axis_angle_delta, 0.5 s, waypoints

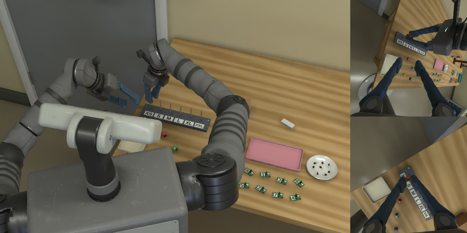R 687 -200 91, 18 15 -97, 63 -78 0, 14. L 602 -110 177, 13 -59 -80, -32 -79 53, 38. Camera -547 -40 1375, 65 -13 -75, -22 -98 -2

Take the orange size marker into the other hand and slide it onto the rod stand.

right position: 0.0 0.0 -3.0; gripper: 1.0
left position: 0.0 0.0 0.0
